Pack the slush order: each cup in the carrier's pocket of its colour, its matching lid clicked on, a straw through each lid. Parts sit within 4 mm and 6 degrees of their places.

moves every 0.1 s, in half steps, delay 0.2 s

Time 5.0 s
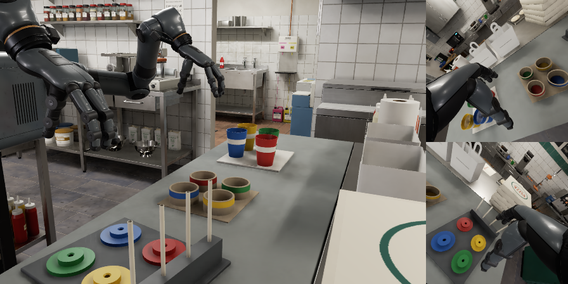C515 R447536388500600500594500466096t517487622i529606624m506607625r482607621e342504357 L490533510501600500406501534096t517513622i529394623m506393625r482393621e429539582

hold
R500496500 L500496500
R500484500e500484500 L500484500e500484500
R500468500e500468500 L500470500e500468500
R500456500e500458500 L499456501e500458500
R497448500e501458501 L497448500e504454498
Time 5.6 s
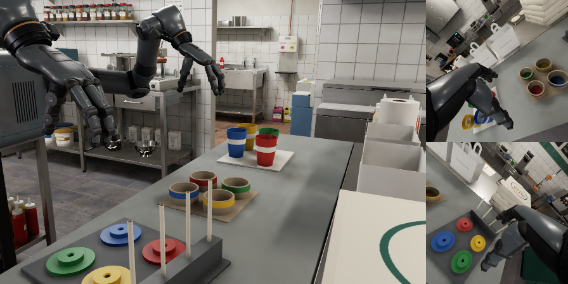C515 R447533388500600500594500466096t517487622i529606624m506607625r482607621e342503357 L491531510501600500406501534096t517513622i529394623m506393625r482393621e429537582

R499454501e501460501 L500452500e503458497
R500462500e500462500 L500462500e500462500
R500464500e500464500 L500464500e500464500
R500464500e500464500 L500466500e500464500
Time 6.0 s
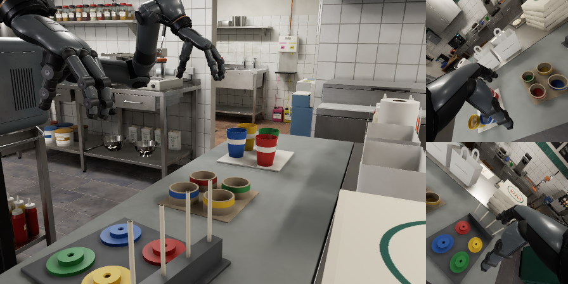C515 R447523388500600500594499466096t517487622i529606624m506607625r482607621e342494357 L490521510501600500406501534096t517513622i529394623m506393625r482393621e430528582

R500466500e500464500 L500466500e500464500
R500464500e500464500 L500464500e500464500
R500464500e500466500 L500464500e500466500
R500466500e500466500 L500466500e500466500
